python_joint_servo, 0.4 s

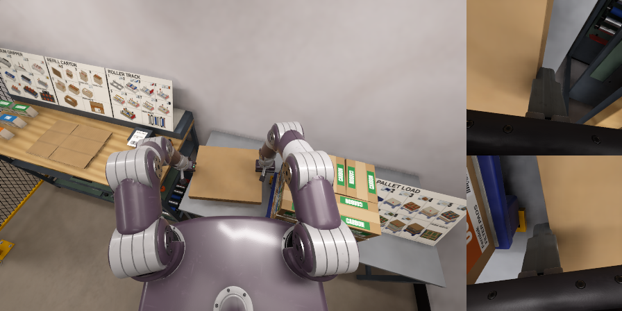R joints -5 76 24 64 -13 15 23, 474 -166 143, 1 -6 -100, 9 99 -6, 0. L joints 11 67 53 40 58 14 -73, 502 227 140, 24 -17 -96, 12 98 -14, 0. Torso joints 921. Base. Head 0 58. Camera 14 1 1082, 53 0 -85, 0 -100 0
right.servo_j([-0.086, 1.330, 0.420, 1.124, -0.233, 0.264, 0.400])
right.gripper.move(0.000)
left.servo_j([0.191, 1.166, 0.921, 0.705, 1.011, 0.250, -1.267])
left.gripper.move(0.000)
torso.move(0.921)
base.move(0.000, 0.000, 0.000)
head.move(-0.001, 1.013)

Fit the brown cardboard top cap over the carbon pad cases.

right.servo_j([-0.090, 0.985, 0.448, 1.386, -0.163, 0.324, 0.333])
left.servo_j([0.190, 0.762, 0.988, 1.011, 0.934, 0.292, -1.186])
head.move(-0.003, 1.013)
